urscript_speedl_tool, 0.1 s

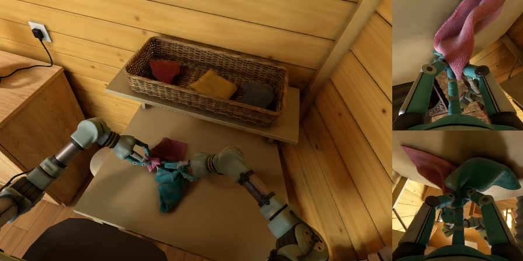R 7 773 423, -61 74 29, -50 -8 -86, 3, tips 0 -6 147, 11 8 147, -6 8 148. L -123 792 464, 78 61 -10, 25 -16 96, 5, tips 0 6 147, 11 -8 147, 2 -12 144. Base. Camera 874, 6 79 61, 100 -7 0

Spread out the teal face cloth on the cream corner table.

speedl(in_tool([-0.031, 0.019, 0.012, -0.08, -0.06, 0.45]), a=5) # right
rq_move(162) # right
set_thumb([0.000, 0.000, 0.000]) # right
set_index([0.000, 0.000, 0.000]) # right
set_middle([0.000, 0.000, 0.000]) # right
speedl(in_tool([-0.003, -0.001, -0.032, 0.03, -0.02, 0.02]), a=5) # left
rq_move(166) # left
set_thumb([0.000, 0.000, 0.000]) # left
set_index([0.000, 0.000, 0.000]) # left
set_middle([0.000, 0.000, 0.000]) # left
set_base([0.000, 0.000, 0.00])
